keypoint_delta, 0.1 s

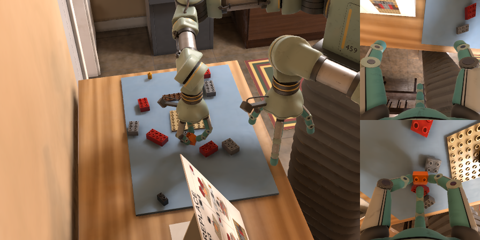R -2 1006 1030, 0 100 0, 72 0 69, 27, tips 0 -24 146, 21 14 146, -14 8 144. L 206 822 835, 0 100 0, -69 0 72, 142, tips 0 82 147, 71 -41 147, -71 -41 147. Base. Camera 1066, -3 67 74, 100 4 0

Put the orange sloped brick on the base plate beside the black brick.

R498500532506500520496500481t500505498i495493497m499501500 L500500500500500500500500500 B500500500
